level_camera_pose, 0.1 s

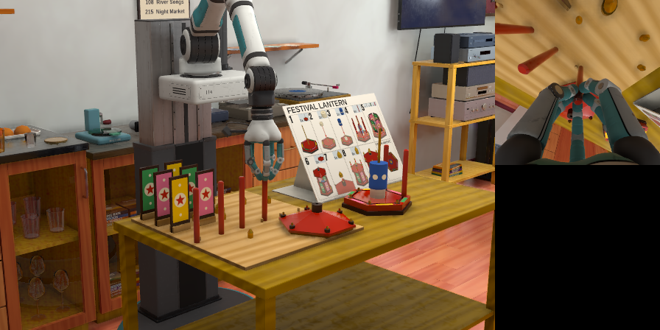R 43 465 1795, 3 100 -8, 89 1 46, 13, tips 0 -12 148, 17 -5 146, 10 13 147, -9 12 148, -14 -5 147. Base. Camera 605, 0 24 97, 100 0 0
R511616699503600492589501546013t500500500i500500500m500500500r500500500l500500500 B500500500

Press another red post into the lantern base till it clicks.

R511616699503600492589501546012t500500498i496501501m500500499r500499498l505502500
